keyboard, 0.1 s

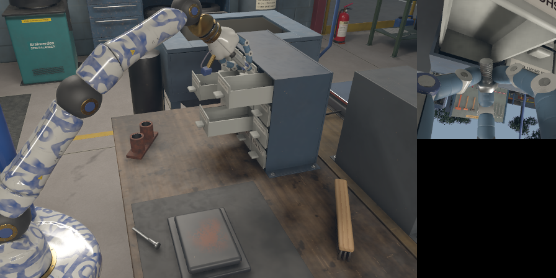R 107 377 1007, 64 68 37, -32 -20 93, 12, tips 0 -14 145, 13 7 145, -12 6 146. Camera 729, 0 53 85, 100 0 0

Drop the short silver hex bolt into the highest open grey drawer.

> d4 f9 w1 x12
